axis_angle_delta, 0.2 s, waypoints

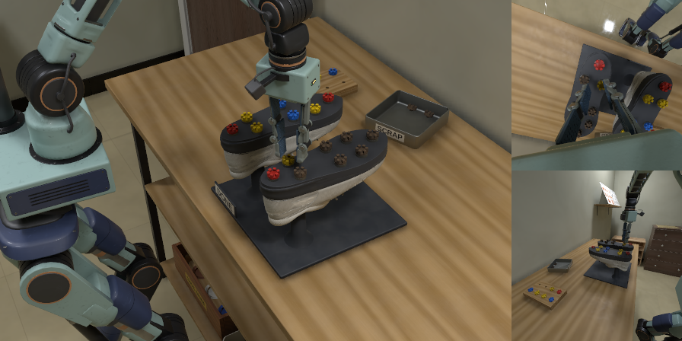R 408 -303 238, 1 0 -100, -63 77 0, 31. Base. Camera -14 -1314 1044, 26 74 -62, 93 -37 -6

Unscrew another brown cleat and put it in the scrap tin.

position: 0.2 -2.0 0.0; rotation: 0.00 0.01 1.00 7.7
base: 0.0 0.0 0.0
